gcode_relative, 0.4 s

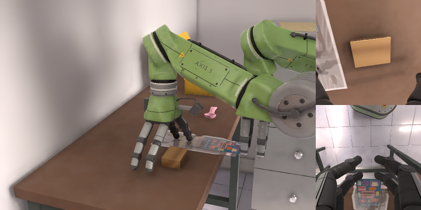R 446 86 789, 0 0 -100, -33 94 0, 23, tips 18 -19 147, 18 20 147, -18 20 147, -18 -19 147. L 593 243 786, -5 8 -99, -21 97 9, 126, tips 18 101 127, 18 -103 128, -18 -102 128, -18 100 130. Base. Camera 138 773 1175, 62 -70 -35, -76 -65 -3

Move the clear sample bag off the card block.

T1 G91 G1 X-0.7 Y-0.9 Z-0.2 A0.0 B0.0 C0.0 S22.8
T2 G91 G1 X-1.1 Y0.1 Z-0.3
